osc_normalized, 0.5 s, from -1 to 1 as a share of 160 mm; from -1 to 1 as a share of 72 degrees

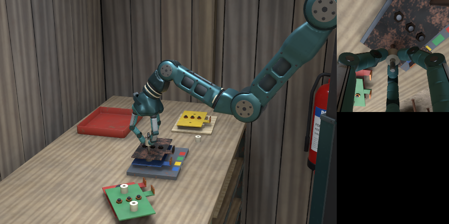R 390 -403 959, 0 0 -100, -85 53 0, 17, tips 0 -17 151, 15 8 151, -14 8 151. Base. Camera 1003 840 1555, -45 -82 -34, -87 49 0

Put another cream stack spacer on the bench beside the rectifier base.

[0.000, 0.051, 0.351, 0.002, -0.002, 0.007, 0.97, 0.000, 0.000, 0.000, 0.000, 0.000, 0.000, 0.000, 0.000, 0.000, 0.000, 0.000, 0.000]
